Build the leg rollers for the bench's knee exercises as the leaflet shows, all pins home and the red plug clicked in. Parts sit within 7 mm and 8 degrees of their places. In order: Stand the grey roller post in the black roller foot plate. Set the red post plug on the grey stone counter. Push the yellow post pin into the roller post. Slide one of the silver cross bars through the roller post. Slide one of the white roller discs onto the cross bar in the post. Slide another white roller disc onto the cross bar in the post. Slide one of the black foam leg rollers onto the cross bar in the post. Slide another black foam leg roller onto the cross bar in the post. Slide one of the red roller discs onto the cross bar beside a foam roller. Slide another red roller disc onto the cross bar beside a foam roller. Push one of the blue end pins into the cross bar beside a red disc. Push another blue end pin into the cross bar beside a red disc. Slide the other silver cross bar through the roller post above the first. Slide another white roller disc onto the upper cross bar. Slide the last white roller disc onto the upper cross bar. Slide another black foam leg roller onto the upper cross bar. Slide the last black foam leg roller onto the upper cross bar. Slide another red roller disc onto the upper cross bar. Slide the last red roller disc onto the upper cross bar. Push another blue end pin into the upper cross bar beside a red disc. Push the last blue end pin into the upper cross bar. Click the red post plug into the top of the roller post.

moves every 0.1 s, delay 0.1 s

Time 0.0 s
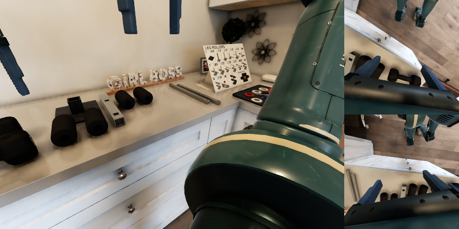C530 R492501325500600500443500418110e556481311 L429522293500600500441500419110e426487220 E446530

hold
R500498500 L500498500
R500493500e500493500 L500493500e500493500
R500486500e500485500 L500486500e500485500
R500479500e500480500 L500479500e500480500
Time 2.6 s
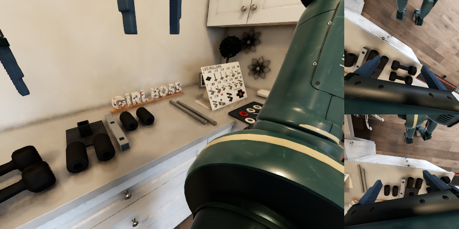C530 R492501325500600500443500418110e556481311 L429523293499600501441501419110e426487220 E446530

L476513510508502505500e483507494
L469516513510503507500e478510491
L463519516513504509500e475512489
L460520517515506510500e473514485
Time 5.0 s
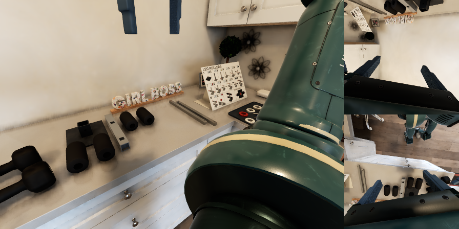C530 R492501325500600500443500418110e556481311 L410529302512505599401491513110e386532174 E446530

hold
hold
L500498500501500501500
L503495498502502503500
L506491497505504505500
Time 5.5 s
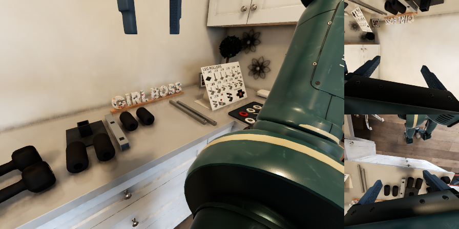C530 R492501325500600500443500418110e556481311 L410529302513504599401490513110e386532174 E446530

L509487495507506508500
L513484493509508511500
L517482490510510514500
L522482486511512517500
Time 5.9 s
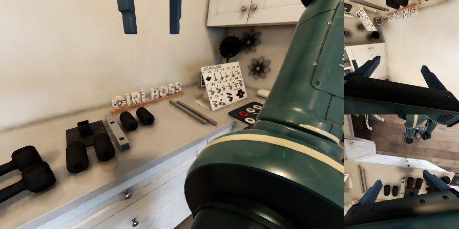C530 R492501325500600500443500418110e557481311 L414524300521497598405477520110e386531173 E446530

L525485482512514520500e501501491
L528491479512516523500e500506492
L530499475510518526500e501503491
L531507472508518529500e502500490
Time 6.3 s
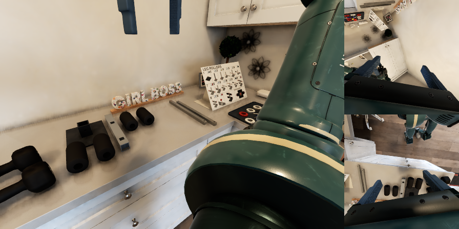C530 R492501325500600500443500418110e556481311 L424518293542490590421448531110e387531169 E446530

L528517470506518531500e502501489
L522527468503519533500e502501489
L514537467500518535500e503500490
L504544467497516537500e503500489
